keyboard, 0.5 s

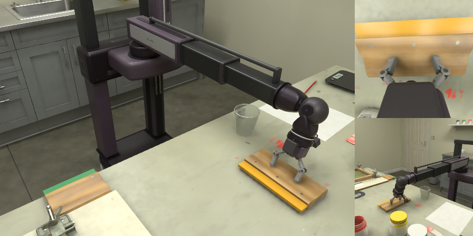R 295 617 652, -30 93 -23, -60 0 80, 70. Camera 1493, -1 55 84, 100 1 0

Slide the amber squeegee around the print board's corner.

> a66 f1 s4 i1 l1 x1
